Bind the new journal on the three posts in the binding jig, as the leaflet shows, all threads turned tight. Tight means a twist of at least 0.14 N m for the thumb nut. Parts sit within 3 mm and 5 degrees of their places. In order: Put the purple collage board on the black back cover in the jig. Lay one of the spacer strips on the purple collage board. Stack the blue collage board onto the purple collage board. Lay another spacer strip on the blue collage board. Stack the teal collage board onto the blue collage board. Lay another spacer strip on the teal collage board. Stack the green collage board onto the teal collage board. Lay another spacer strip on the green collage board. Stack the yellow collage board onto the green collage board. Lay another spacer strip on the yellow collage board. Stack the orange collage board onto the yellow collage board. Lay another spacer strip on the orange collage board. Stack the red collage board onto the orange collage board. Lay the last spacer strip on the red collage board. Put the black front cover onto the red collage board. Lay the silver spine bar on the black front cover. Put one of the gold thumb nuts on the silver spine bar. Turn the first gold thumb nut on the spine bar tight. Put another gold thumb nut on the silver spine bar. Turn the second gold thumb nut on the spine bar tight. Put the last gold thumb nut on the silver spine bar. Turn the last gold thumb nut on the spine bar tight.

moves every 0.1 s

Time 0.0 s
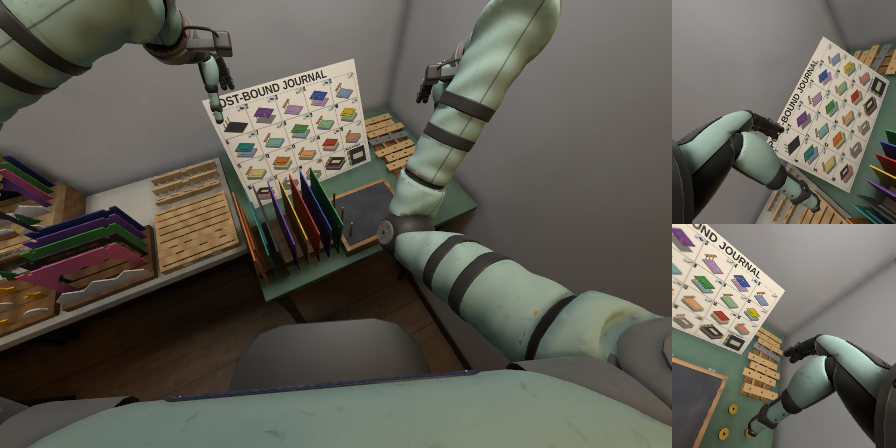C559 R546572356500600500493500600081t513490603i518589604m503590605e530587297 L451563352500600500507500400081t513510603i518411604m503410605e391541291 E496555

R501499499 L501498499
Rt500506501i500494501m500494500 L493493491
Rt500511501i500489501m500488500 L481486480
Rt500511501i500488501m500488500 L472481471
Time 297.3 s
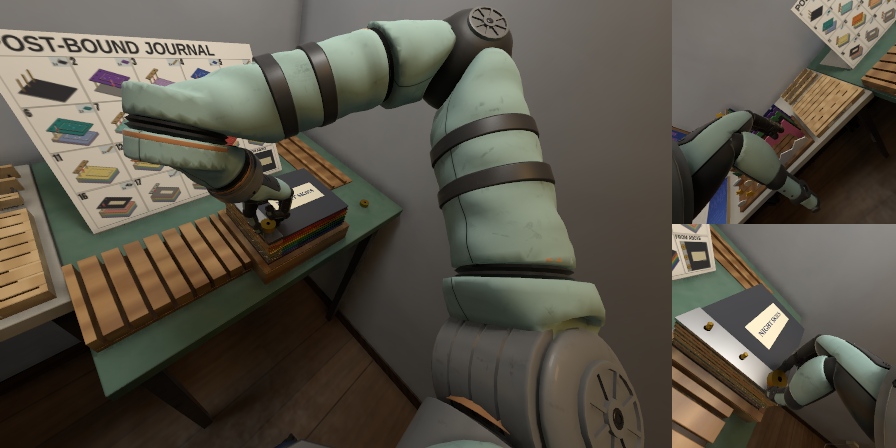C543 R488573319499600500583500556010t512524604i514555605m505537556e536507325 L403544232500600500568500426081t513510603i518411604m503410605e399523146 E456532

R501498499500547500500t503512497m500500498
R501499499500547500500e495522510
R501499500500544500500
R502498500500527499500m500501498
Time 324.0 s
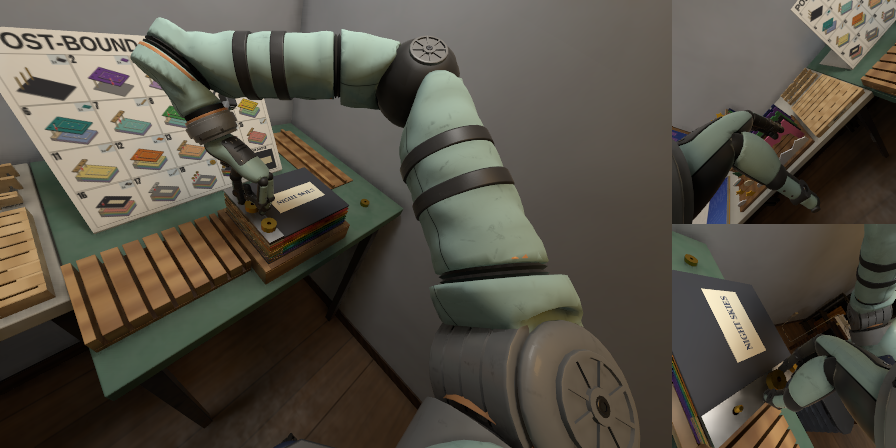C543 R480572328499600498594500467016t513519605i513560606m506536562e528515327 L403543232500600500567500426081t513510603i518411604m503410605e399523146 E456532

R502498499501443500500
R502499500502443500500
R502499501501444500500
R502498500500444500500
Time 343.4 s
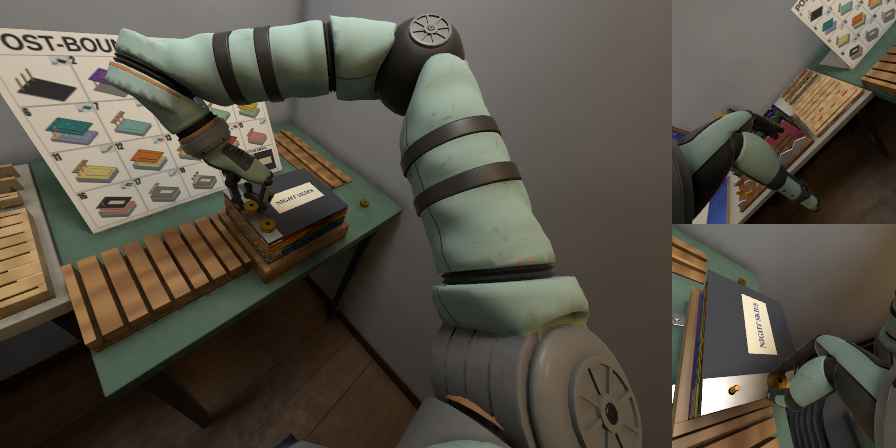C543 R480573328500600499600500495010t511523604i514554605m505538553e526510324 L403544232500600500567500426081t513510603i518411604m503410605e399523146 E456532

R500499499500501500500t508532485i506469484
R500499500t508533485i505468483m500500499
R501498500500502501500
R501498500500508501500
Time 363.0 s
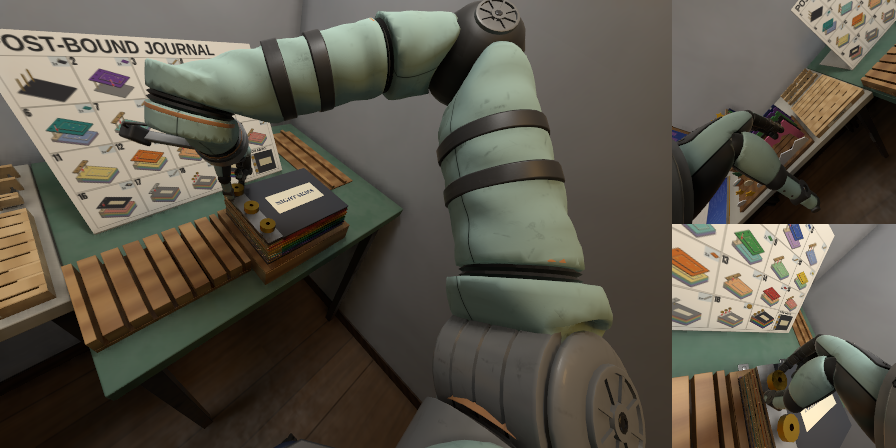C543 R471572337500600500504500600017t512518604i512560606m505536562e541505325 L403544232501600500567500426081t513510603i518411604m503410605e399523146 E456531

R502499501499445501500
R501499501499444500500
R501500501499444501500
R501501501499448501500
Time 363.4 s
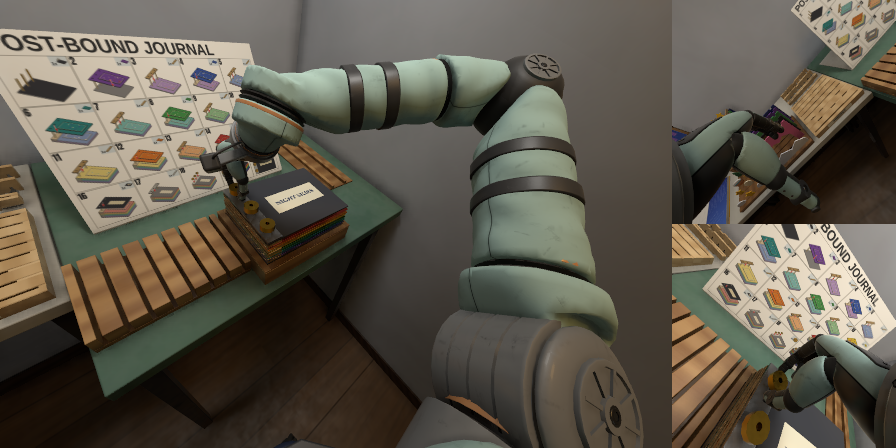C543 R471572337501600500427501568017t512518604i512560606m505537562e561513327 L403544232500600500567500426081t513510603i518411604m503410605e399523146 E456532

R501499502499468502500
hold
hold
hold
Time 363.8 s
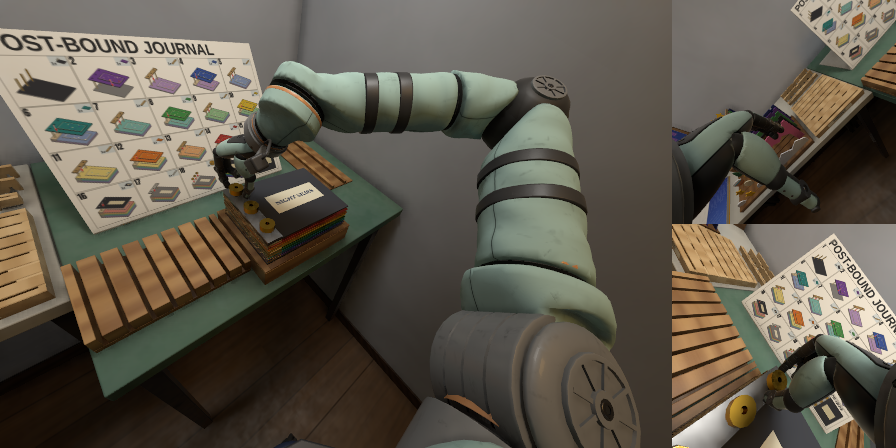C543 R471573337500600500411500545017t512518604i512560606m505536562e565516327 L403544232500600500567500426081t513510603i518411604m503410605e399523146 E456532

R501499499t500503500i500496500
Rt500505500i500493500
Rt500505500
Rt500505500i500493500
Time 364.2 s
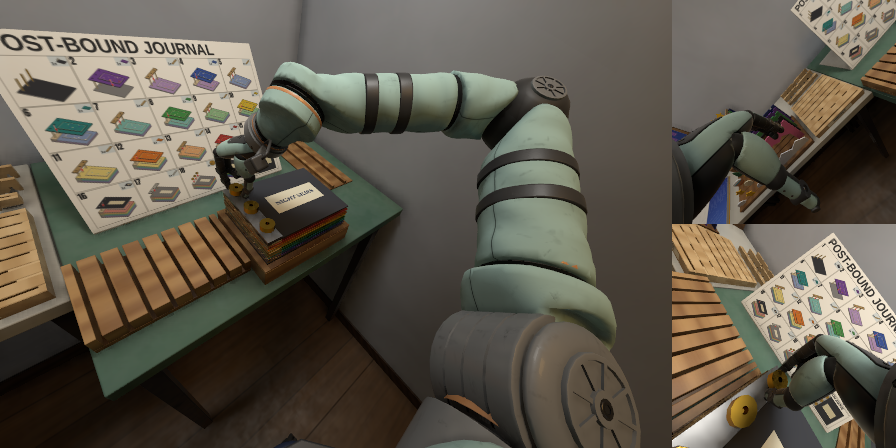C543 R471573337500600499411500546012t512521605i512556606m505537562e566516327 L403544232500600500567500426081t513510603i518411604m503410605e399523146 E456532

Rt501503499i501495498
R501499499500501500500t501508498i502490497m500500498
Rt501512496i502487495m500500497
R502498499500504500500
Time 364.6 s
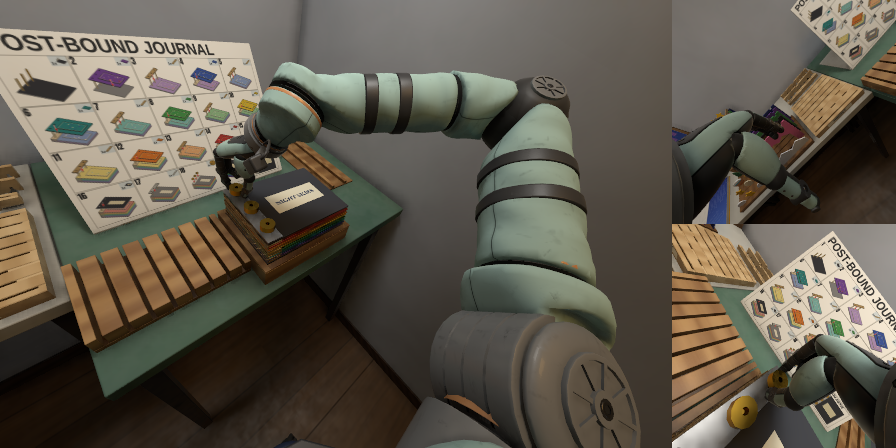C543 R471573337500600499412500547011t512522604i513555605m506537560e566516327 L403544232500600500567500426081t513510603i518411604m503410605e399523146 E456532

R502498499500523500500t502513497i502487496m500500497
R501499499500544499500m500500497e473484499
R501498499500555499500t502511497i502486496
R500498498501558500500
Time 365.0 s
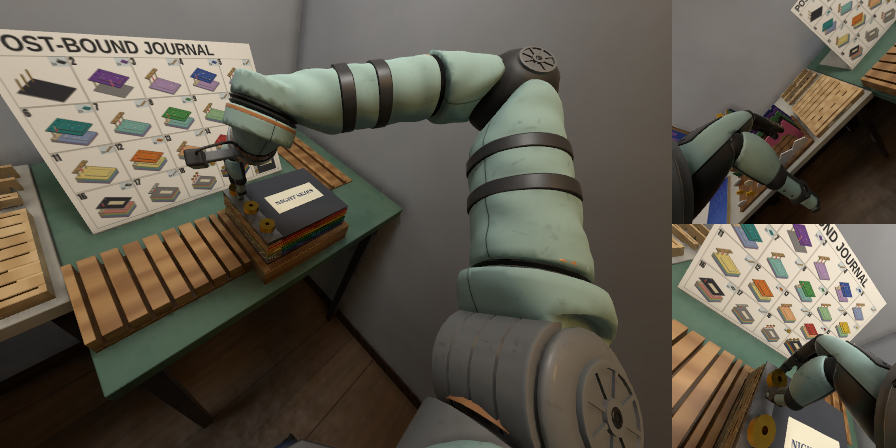C543 R471573337500600498459501591010t512523604i513555605m506537557e556511327 L403544232500600500568500426081t513510603i518411604m503410605e399523146 E456532

R500499498501558499500t502512497m500500497
R500498499501557499500
R500498499501557499500
R501498499501558499500i502487496m500501498
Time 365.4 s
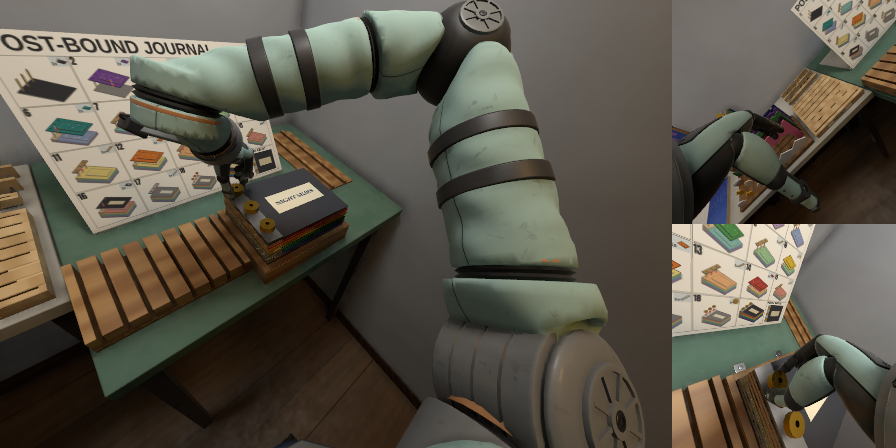C543 R471573338499600499543501590011t511522604i513554605m506537554e535506324 L403544232500600500568500426081t513510603i518411604m503410605e399523146 E456532

R501498498500557499500
R500499498500557499500
R500499499500558499500
R500498499500557500500
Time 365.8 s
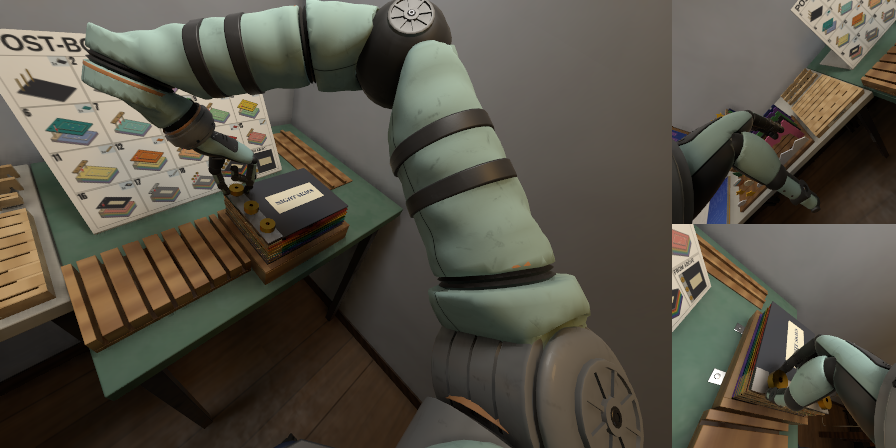C543 R471573337500600499597500526011t511523604i513555605m506538553e520508321 L403544232500600500568500426081t513510603i518411604m503410605e399523146 E456532

R500498499500557500500
R500499499500557500500
R500499499500557500500
R501499500500557500500
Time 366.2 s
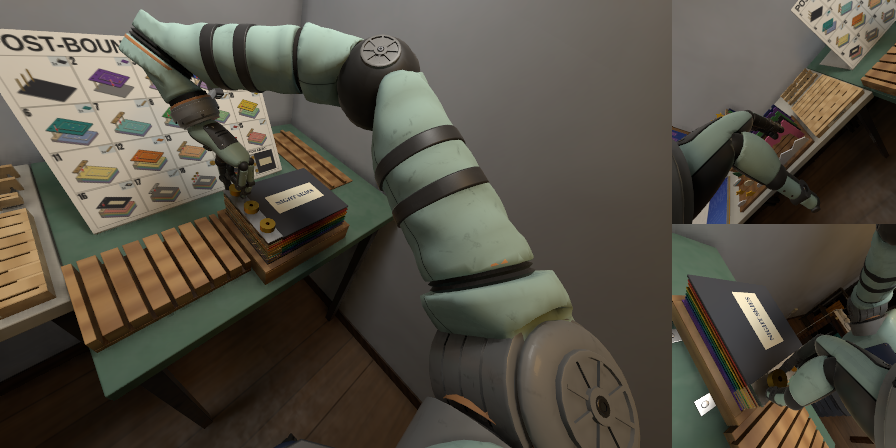C543 R471573337499600500583501444010t512524604i512555606m506538553e517516324 L403544232500600500567500426081t513510603i518411604m503410605e399523146 E456532

R501499500499557500500e522533521
R501499500499558500500
R502499500499558500500
R502499500499557500500
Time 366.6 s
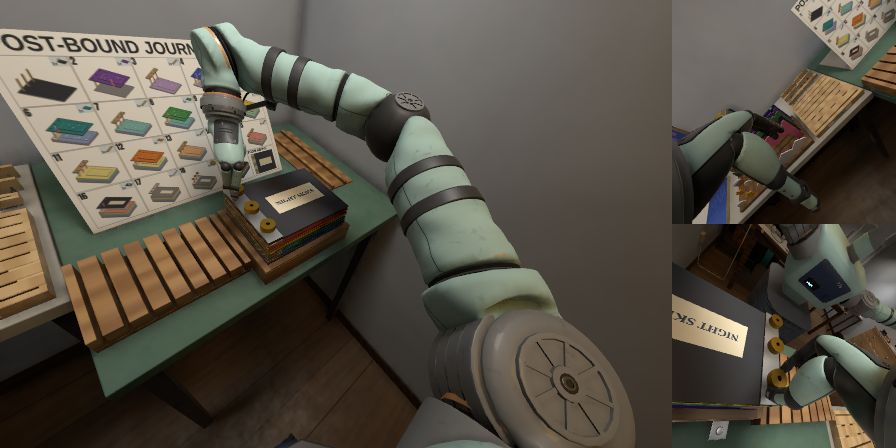C543 R471573337500600501511501401010t512523604i512555605m506538553e530530332 L403544232501600500567500426081t513510603i518411604m503410605e399523145 E456532

R502499500499557501500
R502499500499558501500
R502498500499558501500
R502498500499558501500
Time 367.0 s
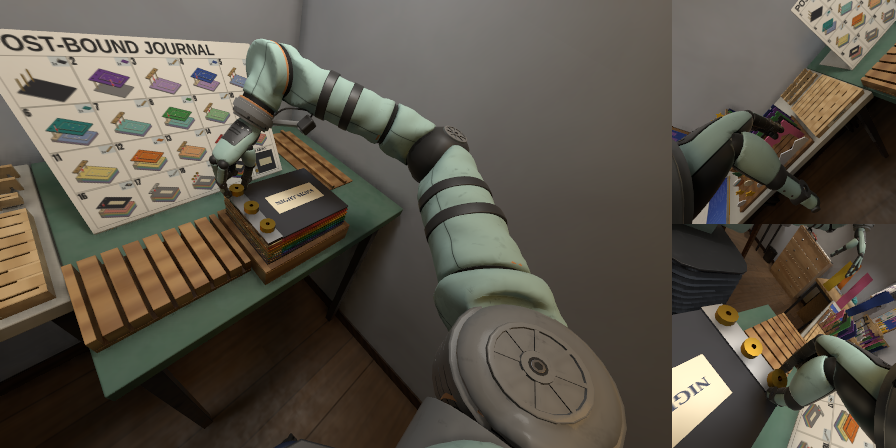C543 R471573337501600501431501427010t512523604i512555605m506538553e551538336 L403544232501600500567500426081t513510603i518411604m503410605e399523145 E456532

R502498500499558501500
R502498499499554501500
R502498499499533502500
R501498499500512502500t504511497
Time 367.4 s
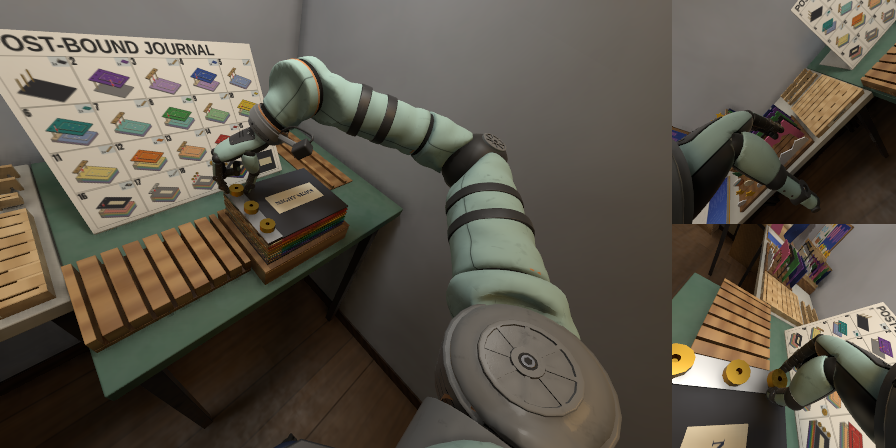C543 R471573337500600500402500480010t512523604i513555605m506538553e565537334 L403544232500600500567500426081t513510603i518411604m503410605e399523146 E456532

hold
Rt504510498i502489497
Rt502506498i501493498
Rt502505499i501494499m500500501
Rt501503499i500497499
Rt500501500i500499500m500500499
Rt500499500i500501500m500500499
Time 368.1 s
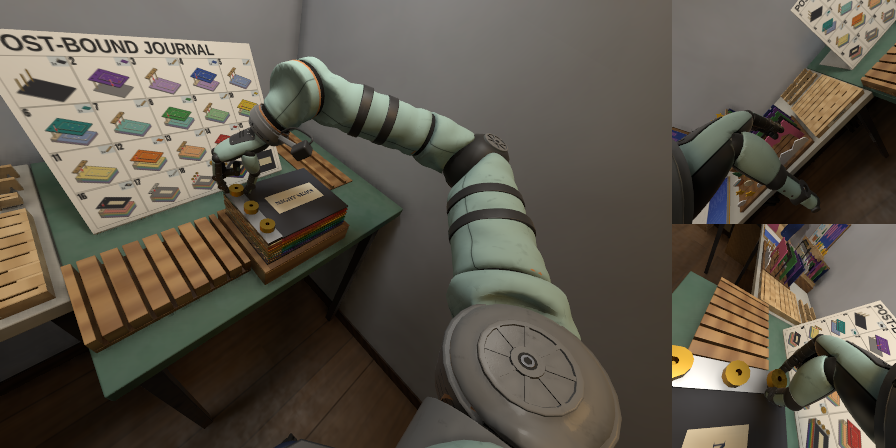C543 R471573337500600500402499481012t513522604i512556606m506538554e566537333 L403544232500600500567500426081t513510603i518411604m503410605e399523146 E456532

R501498499500499500500t500499500i500501500
R501498499500487500500t500498500i500502500
R501497499500465499500t500497500i500502500
R500497500500449500500t500498500i500502500
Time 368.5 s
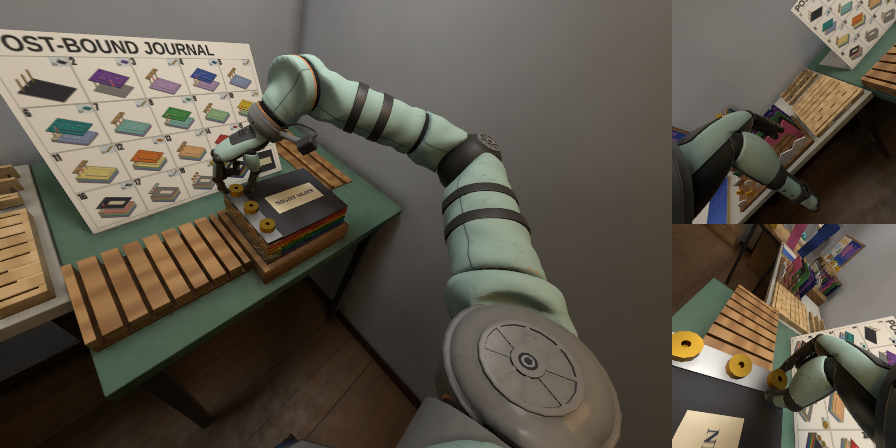C543 R471573337500600500409500458015t513520604i512558606m506538553e562538335 L403544232500600500568500426081t513510603i518411604m503410605e399523146 E456532

R500498499500443501500
R500499498500443500500m500499503
R500498498501443500500m500499504
R500498498501443500500m500500505
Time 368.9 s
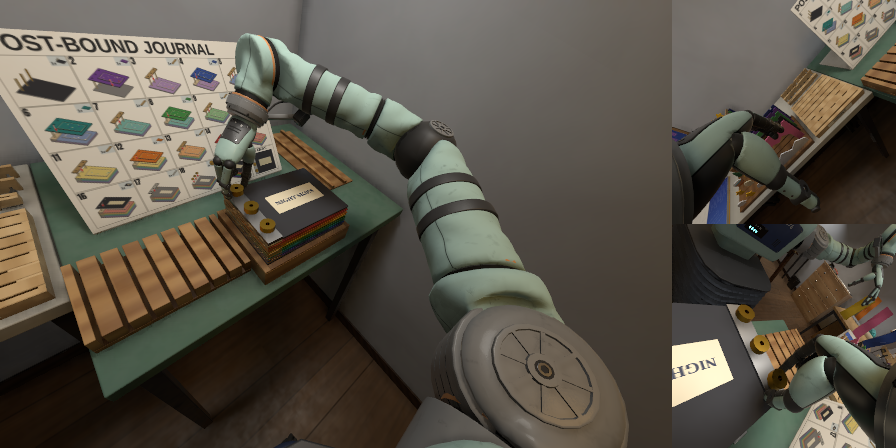C544 R471573337499600500473499404017t513519604i512560606m506537555e543536335 L403544232500600500567500426081t513510603i518411604m503410605e399523145 E456532

R500498498501443499500m500500505
R501498498501443499500m500500505
R501498498501444499500
R501497499502444499500
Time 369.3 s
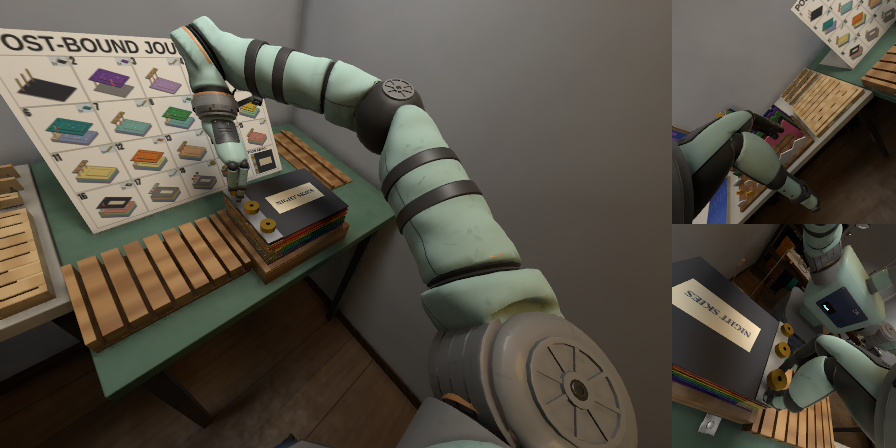C543 R471573337499600498556499417017t513519604i512560606m506537561e523525329 L403544232500600500568500426081t513510603i518411604m503410605e399523146 E456532

R502497500502443500500m499500502
R502498499502442500500
R502499499502443499500
R503498500501443499500
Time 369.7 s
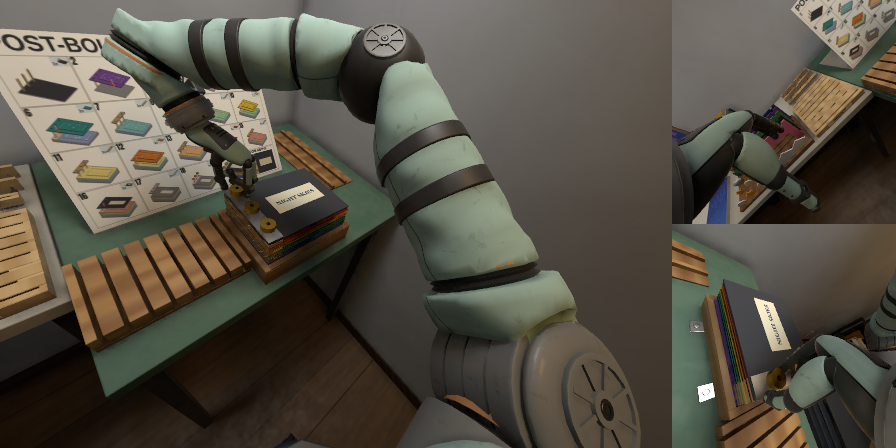C543 R471572337499600499599501489017t513519604i512560606m505536562e517513322 L403544232500600500568500426081t513510603i518411604m503410605e399523146 E456532

R502498501501443500500
R502499500501444501500
R502499500501444500500
R502498500500444500500
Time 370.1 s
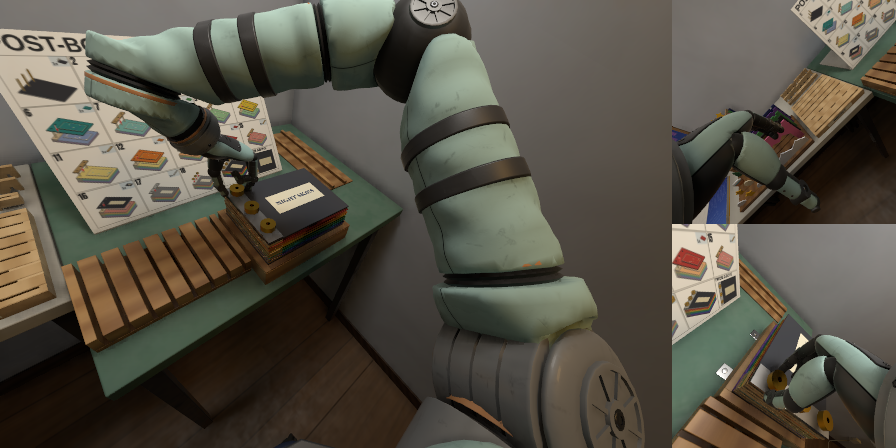C543 R471572337500600500573500569017t513519604i512560606m505536562e525506321 L403544232501600500567500426081t513510603i518411604m503410605e399523146 E456532

R501498500500444501500e538500511
R501498500500444501500
R502499500500444501500
R502499500499444501500
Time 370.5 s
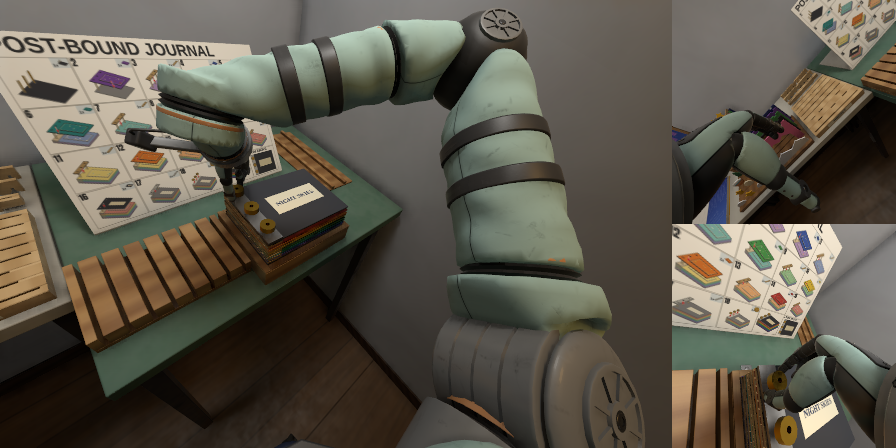C543 R471573337500600500494500600017t513519604i512560606m505536562e543507326 L403544232501600500567500426081t513510603i518411604m503410605e399523146 E456531

R502499501499444501500
R502500501499444501500
R501500501499444501500
R501500501500458502500
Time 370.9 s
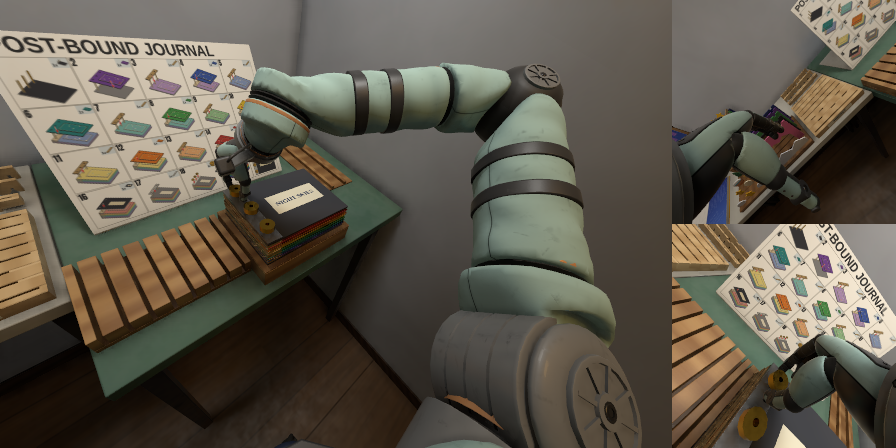C543 R471573337501600500420501560017t513519604i512560606m505536562e563515328 L403544232500600500567500426081t513510603i518411604m503410605e399523146 E456532

R501499502500481502500
hold
R501499500499500500500
R501499499
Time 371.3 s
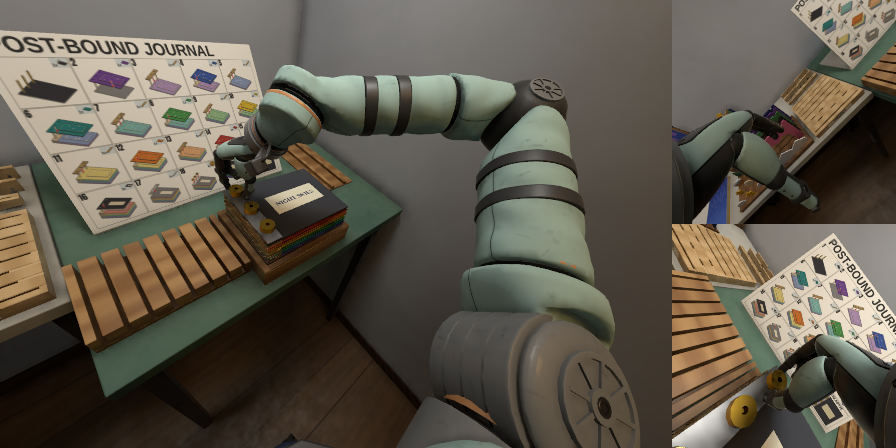C543 R471573338500600500411500545017t513519604i512560606m505536562e566517328 L403544232500600500568500426081t513510603i518411604m503410605e399523146 E456532

hold
hold
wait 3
R502499499t500505500i500493499
hold
